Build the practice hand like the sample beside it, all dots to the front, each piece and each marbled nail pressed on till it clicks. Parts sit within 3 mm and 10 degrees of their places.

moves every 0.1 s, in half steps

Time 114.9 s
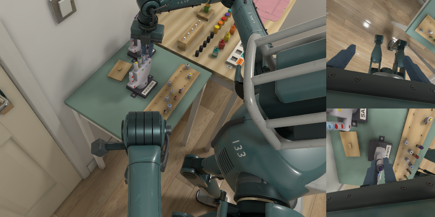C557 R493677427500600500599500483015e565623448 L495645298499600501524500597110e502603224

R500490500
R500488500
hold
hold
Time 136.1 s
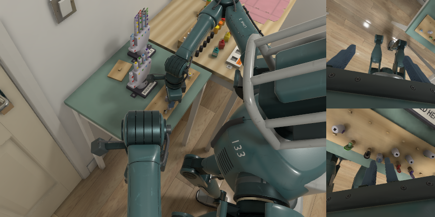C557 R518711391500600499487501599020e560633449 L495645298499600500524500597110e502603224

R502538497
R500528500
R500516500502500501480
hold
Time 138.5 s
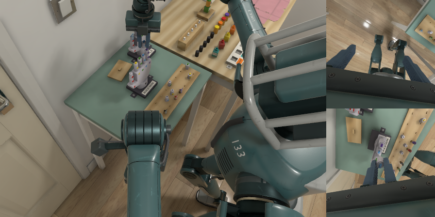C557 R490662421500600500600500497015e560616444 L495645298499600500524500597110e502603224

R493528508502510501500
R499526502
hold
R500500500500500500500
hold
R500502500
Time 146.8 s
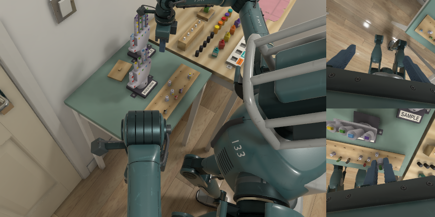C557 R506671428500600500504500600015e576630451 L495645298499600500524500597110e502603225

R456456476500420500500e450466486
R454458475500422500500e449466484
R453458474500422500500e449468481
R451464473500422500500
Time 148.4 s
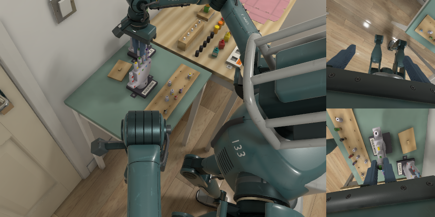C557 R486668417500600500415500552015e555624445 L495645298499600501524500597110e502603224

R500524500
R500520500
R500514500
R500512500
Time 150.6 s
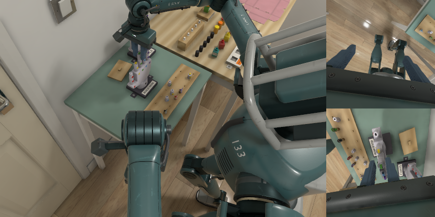C557 R486671417500600500415500552024e555625445 L495645298499600501524500597110e502603224

R499494502
R500480500
R506462501
R514448504500504500500
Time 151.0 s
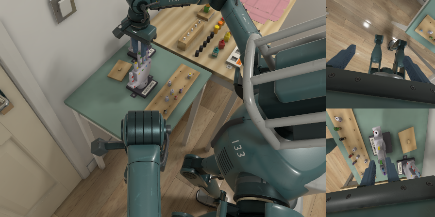C557 R487666417500600500415500552024e555624445 L495645298499600500524500597110e502603224

R536456510500510500500
R564482517500514500500
R584514523500518500500
R592538525500524500500
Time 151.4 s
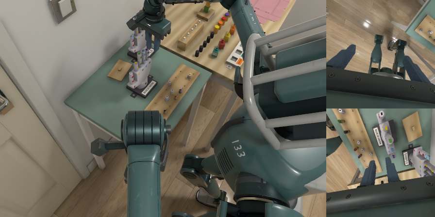C557 R501664421500600501421499562024e565625448 L495645298499600501524500597110e502603224

R592554525500528500500
R591562524498532499500
R588566525498532499500
R588570525500532500500
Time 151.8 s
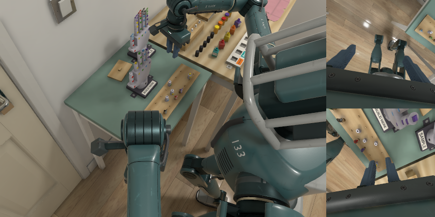C557 R519677426500600500437500578024e585636453 L495645298499600501524500597110e502603224

R584572523501530498500
R580576522501524498500
R572582520500518500500
R562586516500514500500e578540475
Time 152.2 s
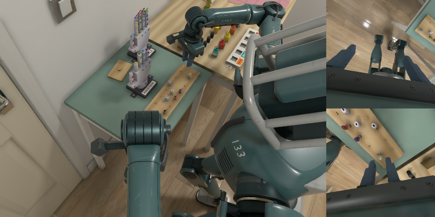C557 R535694430499600500451500587024e605646450 L495645298499600501524500597110e502603224

R544580512501510498500e553528481
R522566506501506498500e529516490
R508544502
R502520501
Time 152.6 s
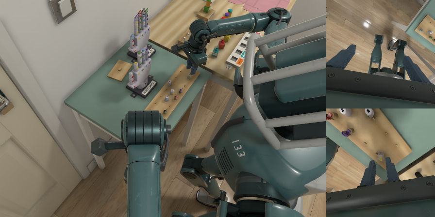C557 R539706431500600500454500589024e612650447 L495645298499600501524500597110e502603224

hold
hold
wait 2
R502520501
R501540503
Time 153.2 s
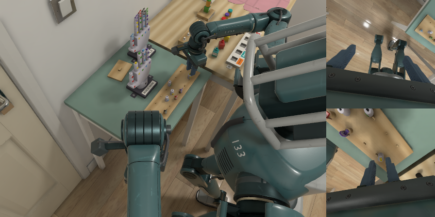C557 R540709431500600500454500589024e612650447 L495645298499600501524500597110e502603224

R501544503
R500536500
R500524500
R500514500
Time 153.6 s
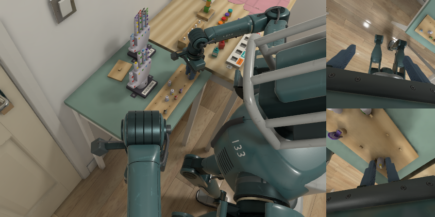C557 R539715431500600500454500589024e611649447 L495645298499600501524500597110e502603224

hold
R500502500
R500500500499500502477
hold
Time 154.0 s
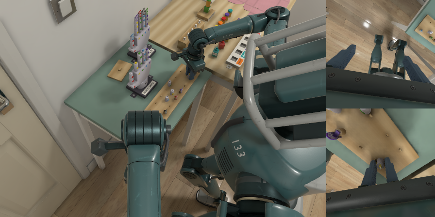C557 R539716432500600500454500589016e612649447 L495645298499600501524500597110e502603224

hold
hold
R500498500
R500486500
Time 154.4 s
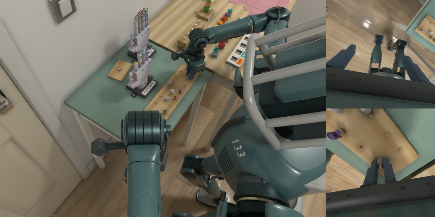C557 R540715431500600500454500589015e612649447 L495645298499600500524500597110e502603224

R498468499
R490446497500498500500
R479432492
R457422486499494497500
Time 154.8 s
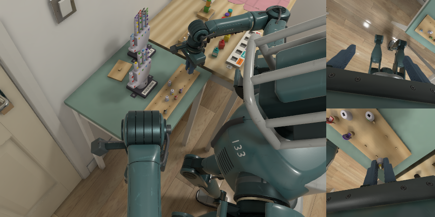C557 R537704430500600500453500588015e611648448 L495645298499600500524500597110e502603224

R440416480499490497500
R428416476500484500500
R425420474499480502500
R423424473500476500500
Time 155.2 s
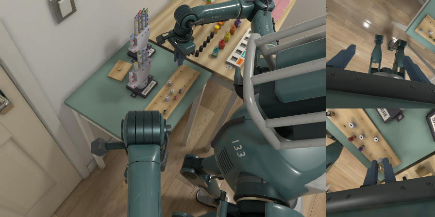C557 R522686426500600500443500582015e594641452 L495645298499600500524500597110e502603224

R421424472500472500500e408444501
R420426471500470500500
R419426472500468500500
R417430471499470502500
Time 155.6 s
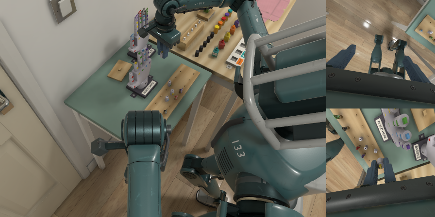C557 R506671420501600500426500567015e574629451 L495645298499600500524500597110e502603225

R415434470499474502500
R415440470500478500500
R415452470500482500500
R430480477502488501500
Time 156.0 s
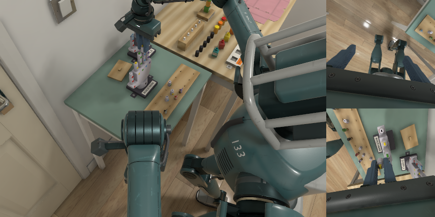C557 R488659414501600500417501556015e556621444 L495645298499600500524500597110e502603225

R449510484501492503500e458486477
R473534491499494502500e479504492
R490540497e495512501
R500530500
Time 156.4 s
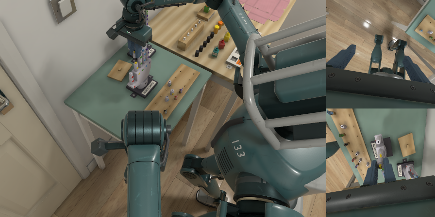C557 R483665412500600500415500553015e550620442 L495645298499600500524500597110e502603224

hold
hold
R500500500
R500502500
R500510500
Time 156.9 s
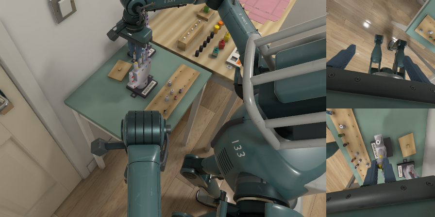C557 R483666412500600500415500553015e551621442 L495645298499600501524500597110e502603224

R501520503
R501526503
R502526501
R500520500
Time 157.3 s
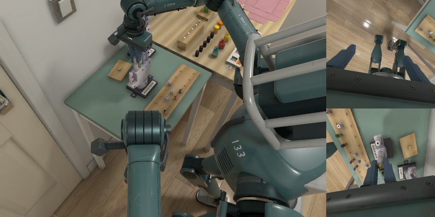C557 R483671412500600500415500553015e551623443 L495645298499600501524500597110e502603224

R500514500
R500512500
R500514500
R500518500
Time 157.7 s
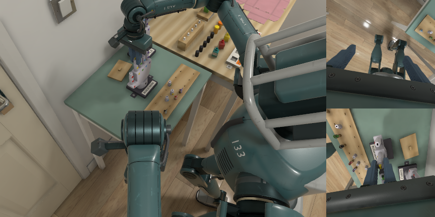C557 R483674412500600500415500553015e551624443 L495645298499600501524500597110e502603224

R500520500
R500528500
R502534501501500498500
R502534501
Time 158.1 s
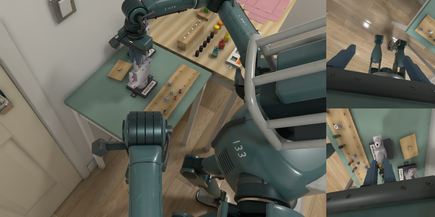C557 R483674412499600500415499553015e551624443 L495645298499600501524500597110e502603225

hold
R500522500
R500512500
R500502500
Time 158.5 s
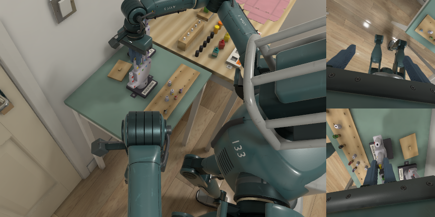C557 R483674412500600500415500553015e551624443 L495645298499600501524500597110e502603224

R500494500
R500492500
hold
hold
R500492500500500500510
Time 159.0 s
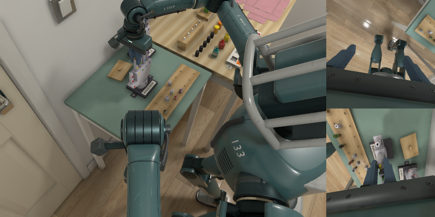C557 R483674412500600500415500553015e551624443 L495645298499600500524500597110e502603225

R500492500500500500508
hold
hold
R500494500
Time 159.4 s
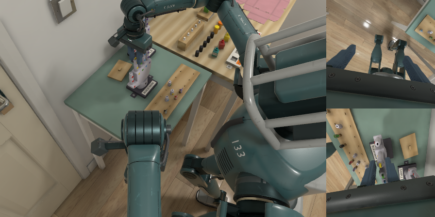C557 R483672412500600500415500553023e551624443 L495645298499600500524500597110e502603224

R500480500
R502462492
R505450480
R510458457e493474489
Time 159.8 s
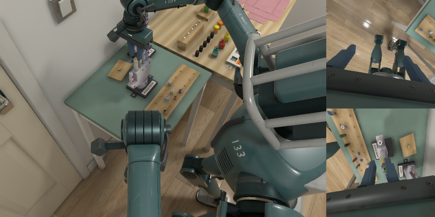C557 R484664410500600500415500553023e550621442 L495645298499600500524500597110e502603225

R517486429e488476486
R522514408
R525536400
R524548402497500501492
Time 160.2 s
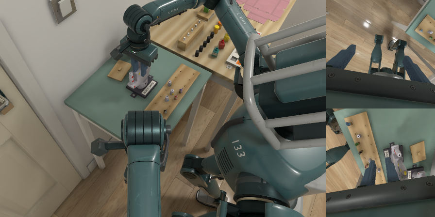C557 R489668391500600501415500553023e546618439 L495645298499600500524500597110e502603224

R524556405
R525560408
R524564409500498500500
R522566413e450506463
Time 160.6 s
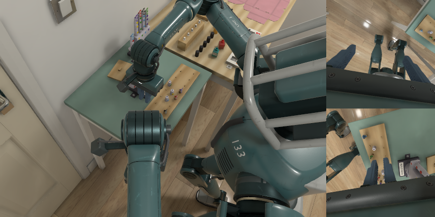C557 R493681372500600501415500552015e538620434 L495645298499600500524500597110e502603225

R521572415
R521578422
R518584434
R513578454
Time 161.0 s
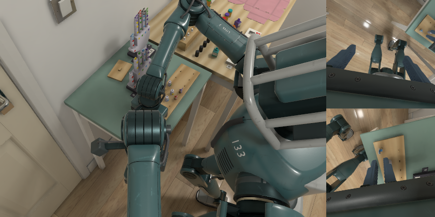C557 R497697357500600501415500552015e527624425 L495645298499600500524500597110e502603225

R507564476
R503542490
R499520497
hold
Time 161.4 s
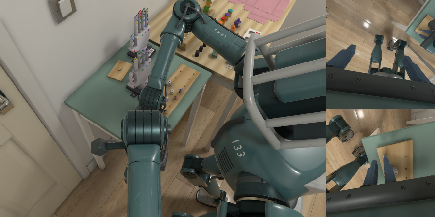C557 R498705355500600501415500552015e523629422 L495645298499600500524500597110e502603224

hold
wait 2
R498512511498498499495
R498528520498496499500
R499536518e503512507
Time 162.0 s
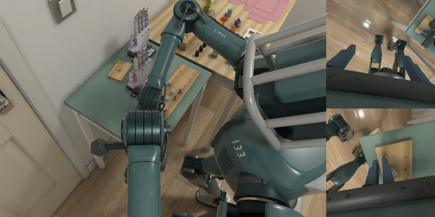C557 R497707357500600500414501551009e524631424 L495645298499600501524500597110e502603224

R499532506
R500524500
R500516500
R499508502
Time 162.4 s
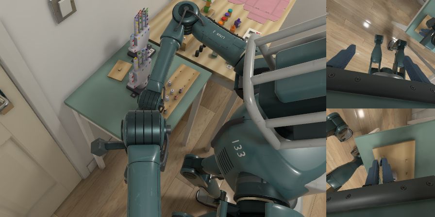C557 R497712358500600500414501551009e523633423 L495645298499600500524500597110e502603224

R500508500502500501491
hold
R503508499
hold
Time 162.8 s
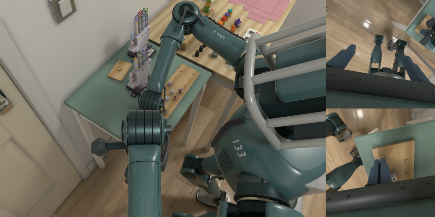C557 R497712358499600500414499551003e523632423 L495645298499600501524500597110e502603224

R502506501
R502492501
R500472504
R492440521
R485420540
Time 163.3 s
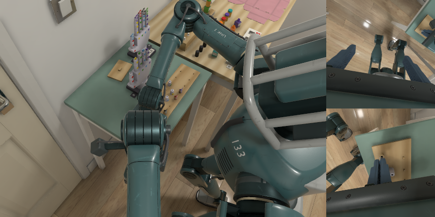C557 R497706360500600500414500551003e525630425 L495645298499600501524500597110e502603224

R476414560
R472416574500502500500
R470420582
R469422586
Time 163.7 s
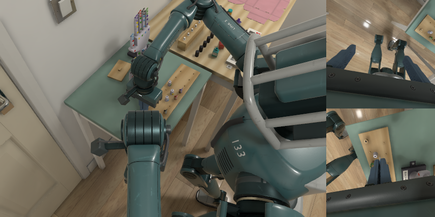C557 R492689374500600500414500552003e536624433 L495645298499600501524500597110e502603224

R468426588501502498500
R467428590
R466432592503502499500e531482514
R468440588e524480507
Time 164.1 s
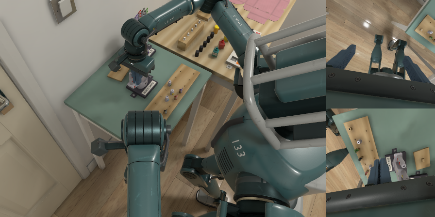C557 R485674392500600499415501552003e544621438 L495645298499600501524500597110e502603224

R474460575
R480484558
R487512534
R495530513
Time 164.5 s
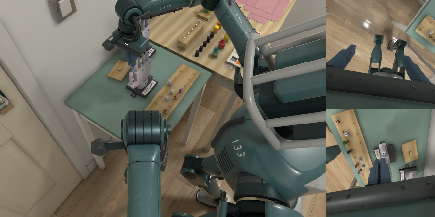C557 R480669405500600500415500553003e546620439 L495645298499600501524500597110e502603224

R499528502
hold
hold
hold
R500510500
